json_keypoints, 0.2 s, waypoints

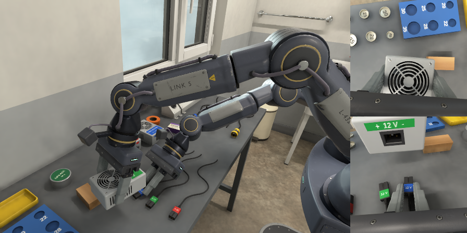R 566 400 16, 18 80 -58, 97 -22 0, 17. L 580 507 100, 7 31 -95, 97 -23 0, 75. Camera 265 759 508, 45 -75 -48, -84 -54 6
{"right": {"points": [543.7, 304.5, 85.1, 547.5, 404.2, 15.9, 583.6, 395.9, 15.9]}, "left": {"points": [571.8, 470.0, 213.6, 626.3, 496.2, 99.7, 534.1, 517.8, 99.9]}}

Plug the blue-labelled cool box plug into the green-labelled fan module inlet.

{"right": {"points": [542.6, 299.3, 94.8, 554.7, 397.1, 25.6, 574.2, 392.7, 25.6]}, "left": {"points": [571.8, 469.9, 214.4, 618.0, 497.9, 100.4, 542.3, 515.6, 100.6]}}
